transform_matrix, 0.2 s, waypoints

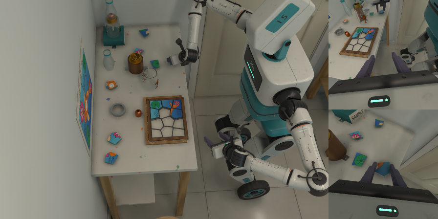R 412 -376 835, 18 -63 -75, -96 -27 0, 51. L 338 182 907, 13 -75 -64, -99 -17 0, 65. Base. Camera 737 962 2433, -11 -53 -84, -98 18 2
right matrix: 0.207 -0.962 0.178 0.412 -0.726 -0.273 -0.631 -0.376 0.656 0.002 -0.755 0.835; gripper: 0.051
left matrix: 0.112 -0.986 0.127 0.338 -0.635 -0.169 -0.754 0.182 0.764 0.003 -0.645 0.907; gripper: 0.065
base: 0.000 0.000 0.000

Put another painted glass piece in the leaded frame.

right matrix: 0.235 -0.950 0.203 0.415 -0.717 -0.311 -0.624 -0.374 0.656 0.001 -0.754 0.874; gripper: 0.041
left matrix: 0.111 -0.986 0.128 0.338 -0.635 -0.169 -0.754 0.183 0.764 0.003 -0.645 0.907
